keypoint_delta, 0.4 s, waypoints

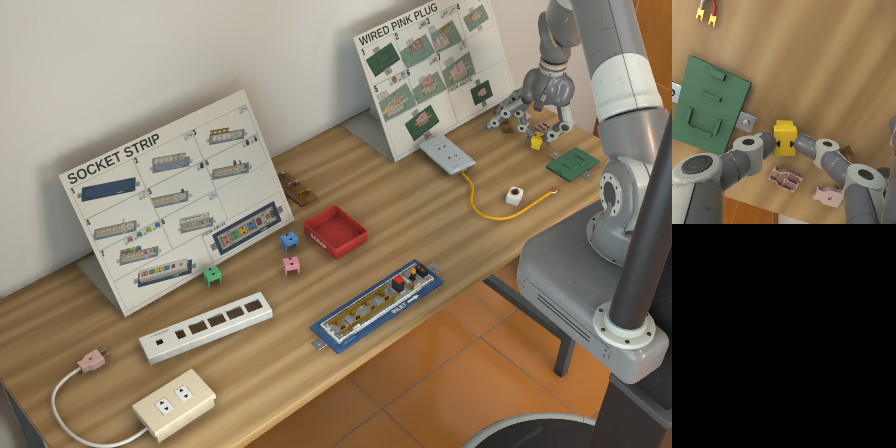R 466 1270 1662, -1 100 1, -89 -1 46, 17, tips 0 -20 175, 30 110 168, 0 20 177, -30 111 167. Base. Camera 1318, 0 68 73, 100 0 0

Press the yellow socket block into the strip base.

R471457465489500512512500490t500526487i500487507m500460478r500487507
